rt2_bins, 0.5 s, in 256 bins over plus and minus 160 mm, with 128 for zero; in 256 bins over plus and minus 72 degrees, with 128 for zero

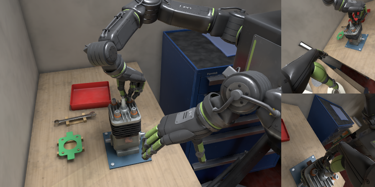R 440 -225 204, 2 1 -100, -94 -34 -3, 10, tips 14 33 125, 24 56 125, 6 60 125, -10 43 56, -22 42 51. L 453 112 276, 0 0 -100, -78 62 0, 96, tips 15 12 123, 21 -106 124, 4 -106 125, -13 -107 122, -28 -104 102. Base. Camera 667 438 706, -31 -76 -57, -93 38 0

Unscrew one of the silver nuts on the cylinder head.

0 129 129 128 126 137 44 210 129 129 128 127 130 128 129 128 129 128 125 134 128 126 134 128 128 128 128 128 128 0 128 128 128 128 128 128 128 128 128 128 128 128 128 128 128 128 128 128
